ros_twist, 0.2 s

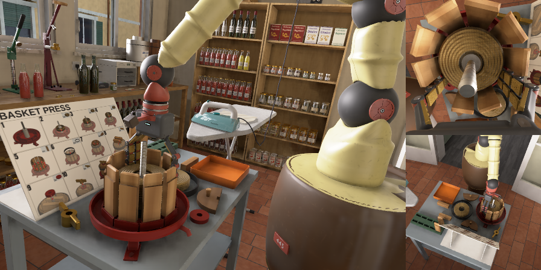R 516 -192 132, -1 0 -100, 63 -78 0, 122. Base. Camera 644 467 460, -36 -89 -29, -93 34 11

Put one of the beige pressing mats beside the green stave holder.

twist: {linear: {x: 0.000, y: -0.001, z: 0.004}, angular: {x: -0.01, y: -0.04, z: 0.00}}
gripper: {position: 0.112}
cmd_vel: {linear: {x: 0.000, y: 0.000}, angular: {z: 0.00}}
